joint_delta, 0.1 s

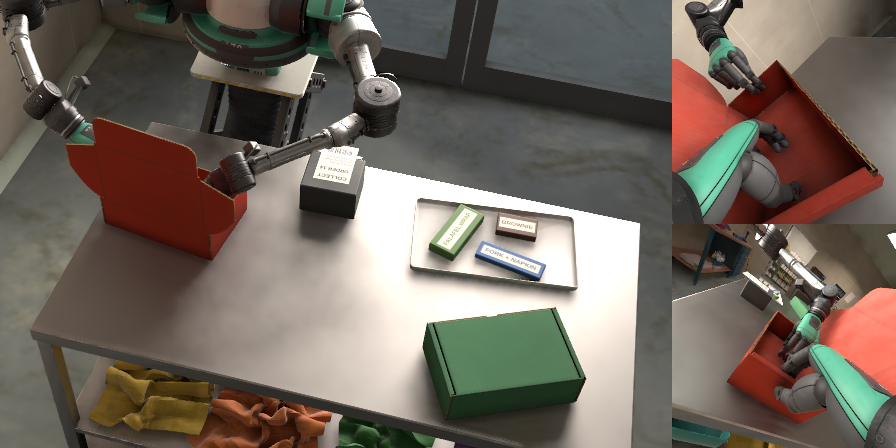R joints 93 62 -86 101 130 -53 -59, 502 -122 62, 4 29 -96, 13 95 29, 4, tips 15 41 124, 23 60 125, 6 61 125, -10 41 57, -21 40 52. L joints 95 35 -88 79 118 -67 -61, 542 53 17, 1 0 -100, 13 99 0, 52, tips 15 -13 124, 23 -80 125, 6 -81 125, -10 -41 66, -21 -39 60. Torso joints 201. Base. Camera 1796 602 1474, -67 -14 -73, -25 97 5

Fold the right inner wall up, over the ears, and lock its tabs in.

R489494500491500505490496t504525487i498484494m500488495r499501499l500501499 L492495495490496502492501t497499500i500496500m500500500r500500499l501500500 B500500500
